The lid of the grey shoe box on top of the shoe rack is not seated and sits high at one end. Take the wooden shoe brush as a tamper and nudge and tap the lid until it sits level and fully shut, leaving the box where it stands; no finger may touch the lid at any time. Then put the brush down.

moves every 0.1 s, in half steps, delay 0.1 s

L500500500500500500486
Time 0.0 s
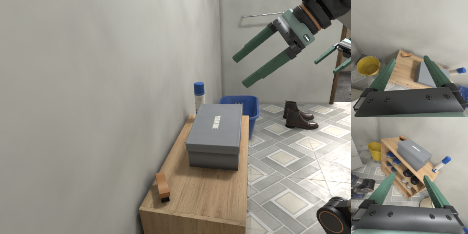C525 R649571492415549480462472588080e746594487 L533536379426562525497460592080e592489433

L493508505497504499500
L483520511494510500500
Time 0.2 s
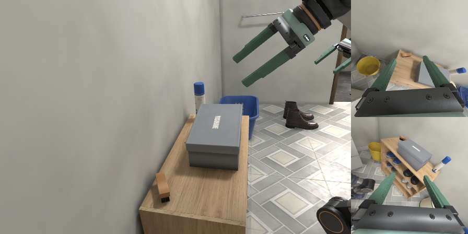C525 R649571492415549480462472588080e746594487 L533536379426562525497460592076e592489433

L469534515489516500500
L459544521485522499500
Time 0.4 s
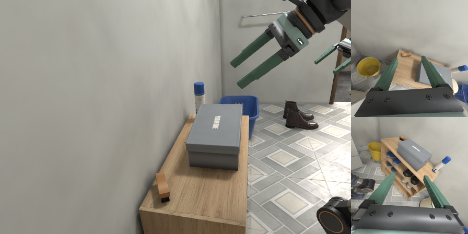C525 R649571492415549480462471588080e746594487 L530538380427563527502463593066e591490433

L452552526483526500500
L450556527483528500500
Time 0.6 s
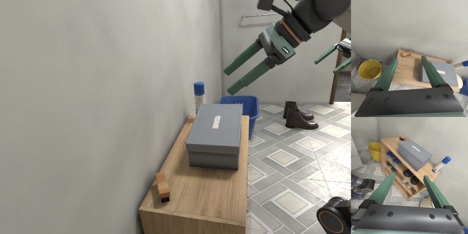C525 R649571492415549480462471588080e746594487 L525544383430566529511469594066e589493433

L452554526482528498500
L450554527482528498500
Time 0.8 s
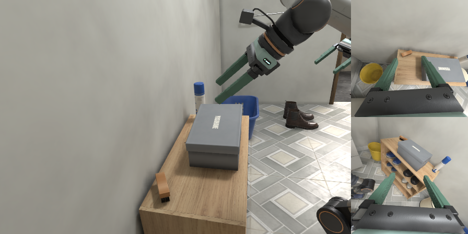C525 R649571492415549480462471588080e746594487 L520550385434568532520475595066e585496432

L450556527480528499500
L452554526483528500500
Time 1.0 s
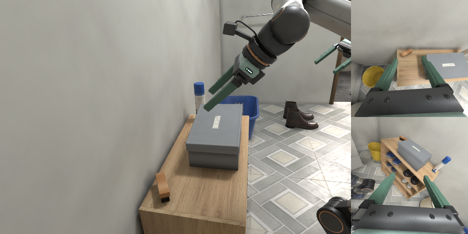C525 R649571492415549480462472588080e746594487 L514556388438571534530481593066e582500432

L452554526483528500500
L449554525483528500500
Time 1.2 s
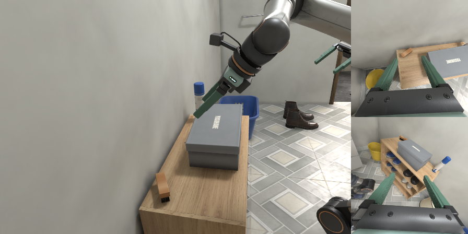C525 R649571492415549480462472588080e746594487 L509561391442573536540487591066e579504431

L449556525481528501500
L452554526481528501500
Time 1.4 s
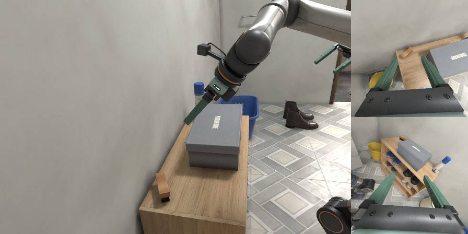C525 R649571492415549480462472588080e746594487 L504567394447576537550493586066e576509430

L452554526482528498500
L451556524482528498500
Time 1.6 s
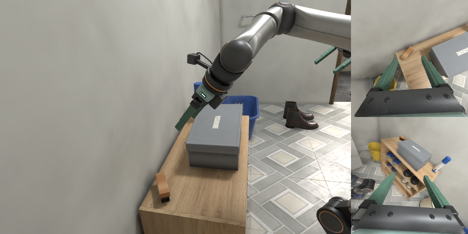C525 R649571492415549480462472588080e746594487 L498573396451579537559499581066e573513429

L451556524481528501500
L453554523481528501500
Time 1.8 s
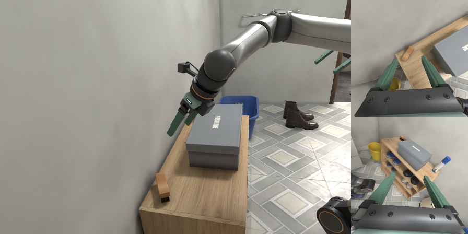C525 R649571492415549480462471588080e746594487 L493580399456582536567504574066e571518427

L453552523483526500500
L454552521485526499500
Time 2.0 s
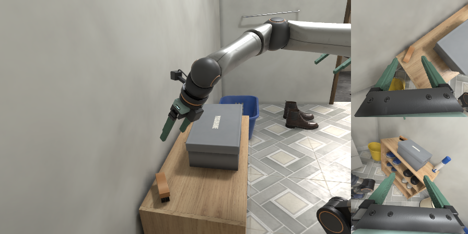C525 R649571492415549480462472588080e746594487 L488585402460585535575509566066e568523424

L462542518487522500500
L471532515489516500500
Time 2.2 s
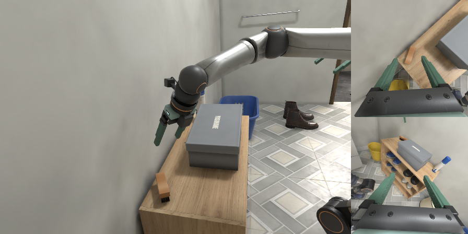C525 R649571492415549480462472588080e746594487 L483591404464587534581511558066e566528421

L484516508494508500500
L494506502
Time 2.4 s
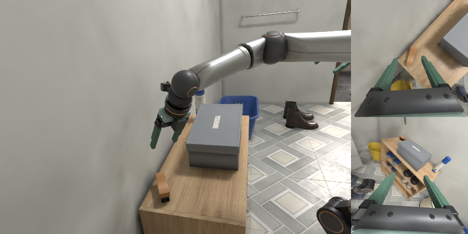C525 R649571492415549480462472588080e746594487 L480594405465588532584513553066e564531418

hold
hold
hold
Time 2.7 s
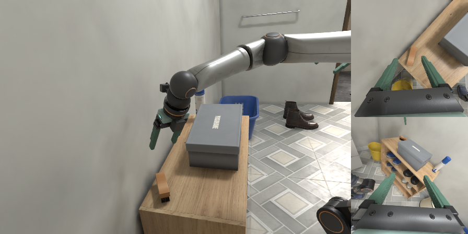C525 R649571492415549480462472588080e746594487 L480594405465588532584514553066e564532417

R500504500 L501504502
R500516500e500516500 L500514500e500512500
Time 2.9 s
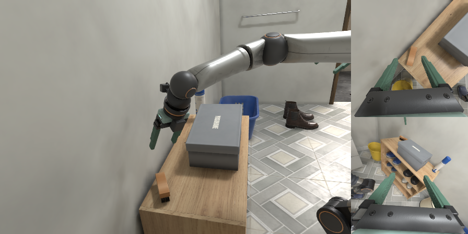C525 R649571492415549480462472588080e746594487 L480594405465588532584514553066e564532417

R500530500e499532503 L500530500e500528500
R500544500e500544500 L500544500e500542500
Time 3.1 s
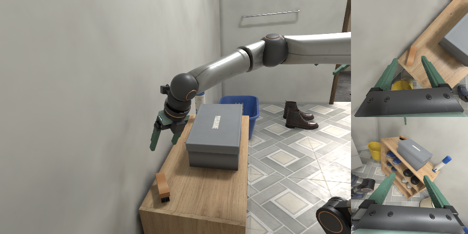C525 R649574492415549480462471588080e746595487 L480596405465588532584514553066e564533417

R500550500e504546494 L498550501e500548500
R500552500e504546494 L500550500e499548498
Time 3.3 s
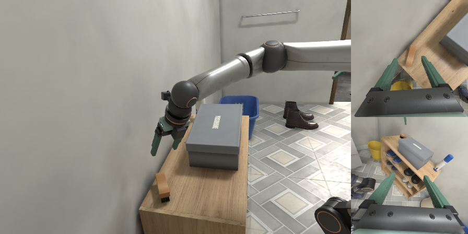C525 R649579492415549480462471588080e746599487 L480602405465588532584514553066e564537417

R500546500e501542497 L500546500e500544500
R500542500e500540500 L500542500e500542500
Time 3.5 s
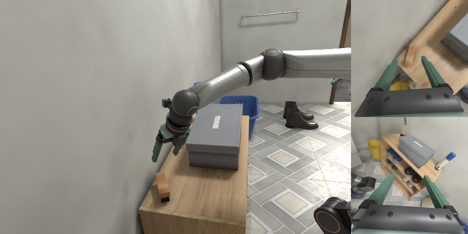C525 R649584492415549480462472588080e746604486 L480607405465588533584514553066e564543417

R500538500e499540503 L500540500e500540500
R500540500e499542503 L499540498e500540500
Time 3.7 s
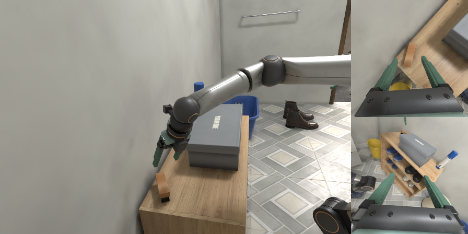C525 R649589492415549480462472588080e747609486 L480612405465588533584514553066e564547417

R500542500e500544500 L500542500e500542500
R500542500e500542500 L500542500e500542500
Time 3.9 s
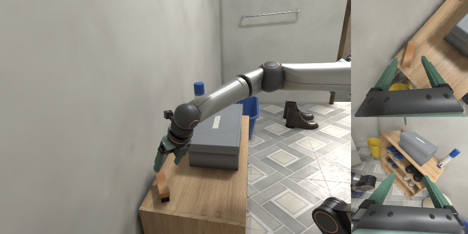C525 R649593492415549480462472588080e746614486 L480616405465588532584514553066e564552417

R500540500e499542503 L500540500e500542500
R500530500e495538508 L500530500e501536502
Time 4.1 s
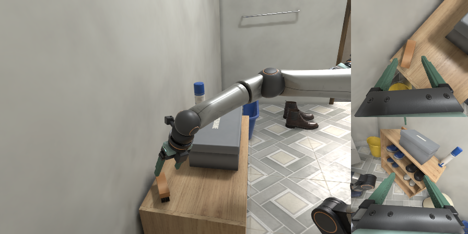C525 R649598492415549480462472588080e746618486 L480621405465588532584514553066e564557417

R500516500e494524506 L500516500e501522502
hold
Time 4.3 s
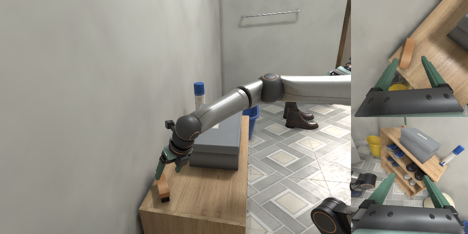C525 R649601492415549480462471588080e746622487 L480624405465588532584514553066e564561417

hold
hold
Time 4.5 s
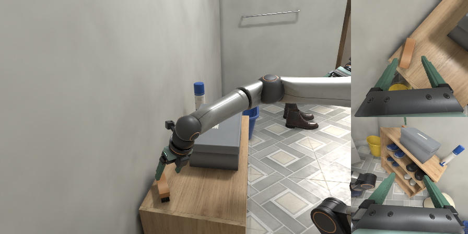C525 R649601492415549480462471588080e745624487 L480624405465588532584514553066e564562417

hold
hold
L492522507
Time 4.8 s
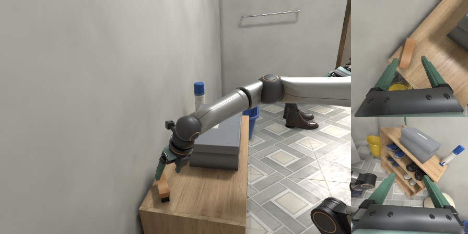C525 R649601492415549480462471588080e745623487 L480624405465588532584514553066e564562417

L483542512498502501500
L476558517
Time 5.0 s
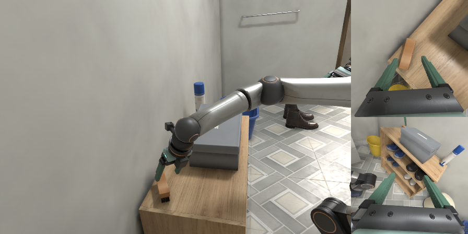C525 R649601492415549480462471588080e746623487 L479627406465588532584514553066e564563417

L477558519
L481550518
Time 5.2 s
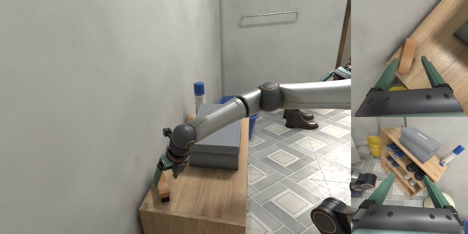C525 R649601492415549480462472588080e746623487 L476633408465588532584514552066e563567414

L485532512500500500460
L492516507500500500460
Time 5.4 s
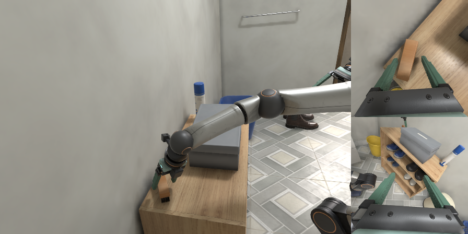C525 R649601492415549480462472588080e746623487 L474638410465588532584514552066e562571411

L497508503500500500460
L500504500500500500460
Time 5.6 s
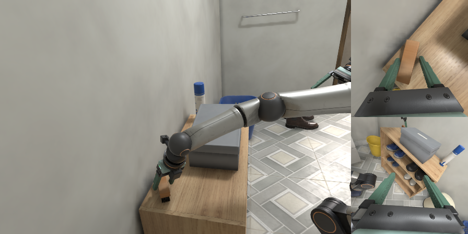C525 R649601492415549480462471588080e746623487 L473639411465588532584514552049e562572409

L500502500500500500460
L500500500500500500464
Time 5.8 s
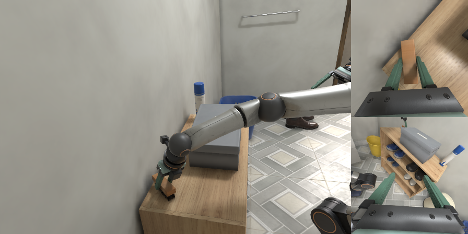C525 R649601492415549480462471588080e746623487 L473640411465588532584514552036e562573409

hold
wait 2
L504480501502500499500
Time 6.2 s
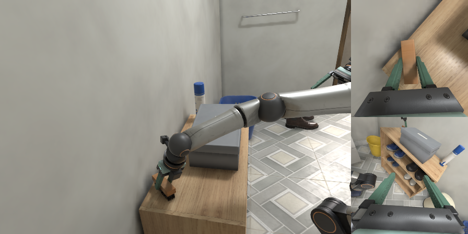C525 R649601492415549480462472588080e746623487 L473640411465588532584514552035e562573409

L511460502503502497500
L534448507502502495500
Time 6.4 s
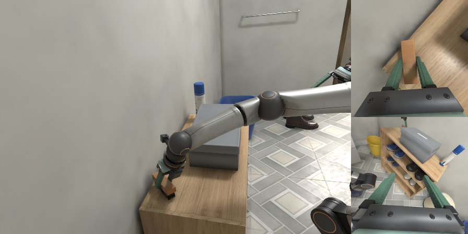C525 R649601492415549480462472588080e746623487 L474637411466588533584513552035e562572409

L560450512502504493500
L581460517504504492500
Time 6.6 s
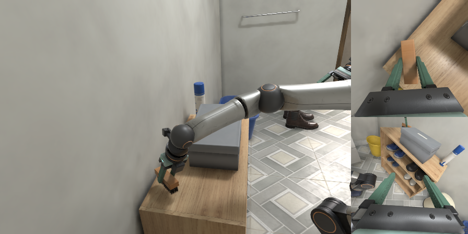C525 R649601492415549480462472588080e746623487 L478631411468588534585511551035e563567413

L591472516504504492500
L593478517504504492500
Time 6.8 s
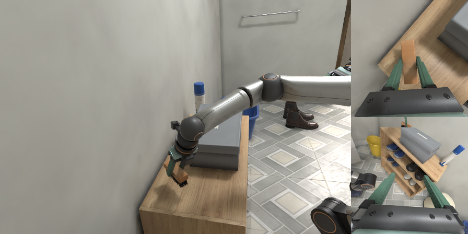C525 R649601492415549480462472588080e746623487 L488627413471589536586508550035e566562422

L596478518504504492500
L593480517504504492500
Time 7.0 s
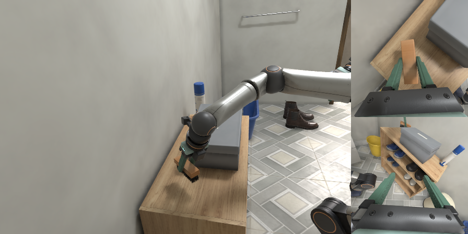C525 R649601492415549480462472588080e746623487 L498625415473589537587505549035e571558430

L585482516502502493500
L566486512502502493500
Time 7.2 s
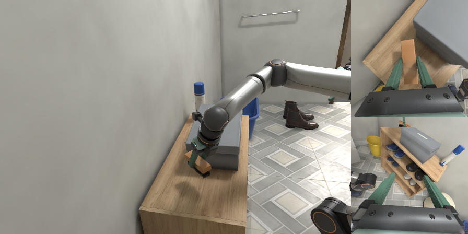C525 R649601492415549480462472588080e746623487 L508623417475589539587503549035e576555436

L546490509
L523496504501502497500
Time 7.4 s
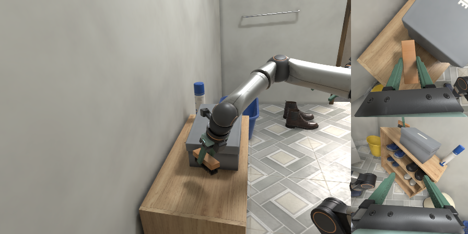C525 R649601492415549480462472588080e746623487 L514621418477589539588501548034e579553440

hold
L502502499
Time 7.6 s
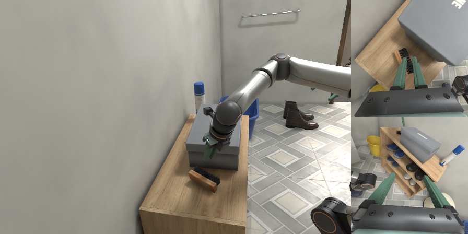C525 R649601492415549480462472588080e746623487 L516621419478589540588501548010e581552441

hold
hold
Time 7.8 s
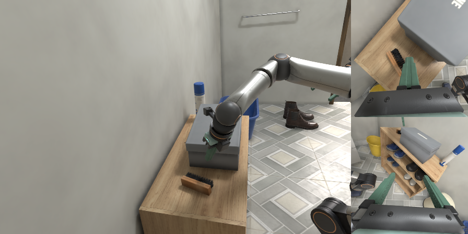C525 R649601492415549480462471588080e746623487 L516621418478589540588500548000e581552441

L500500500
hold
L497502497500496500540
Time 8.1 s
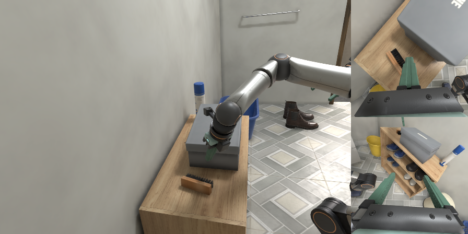C525 R649601492415549480462472588080e746623487 L516621418478589540588500548000e581552441

L495504493500490500540
L492508490500484500540
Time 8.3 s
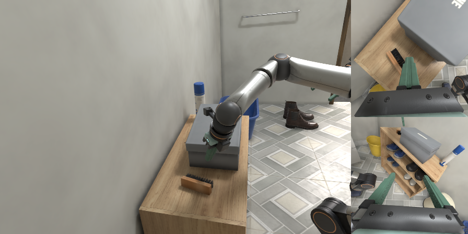C525 R649601492415549480462472588080e746623487 L516621418478589540588500548000e581552441

L490510489499480498540
L490510489499480498540
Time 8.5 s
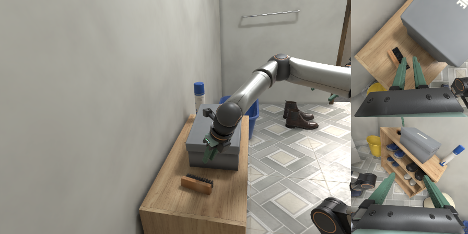C525 R649601492415549480462472588080e746623487 L515622417476589538584500554021e581553441

L491510486498480501540
L491510486498478501537
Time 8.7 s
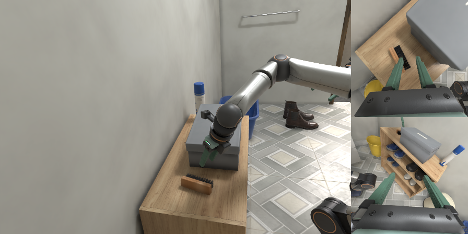C525 R649601492415549480462472588080e746623487 L514623416473589536580500560039e581553441

L491508486499478498500
L491508486499480498500
